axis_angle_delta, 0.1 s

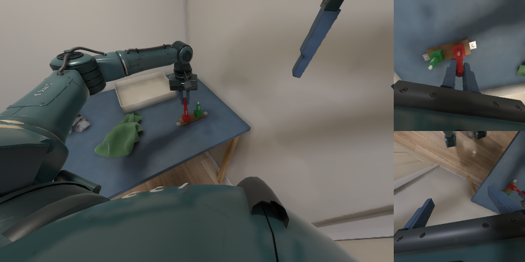R 337 -103 440, 0 0 -100, 0 100 0, 110. L 569 255 127, -1 1 -100, -37 93 1, 14. Base. Head 20 50. Camera 101 26 533, 60 22 -77, 34 -94 0

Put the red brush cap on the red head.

right position: 0.0 0.0 0.0
left position: 0.0 0.0 -0.1; rotation: 0.33 0.91 0.24 0.1; gripper: 2.6
head: -0.1 -0.1
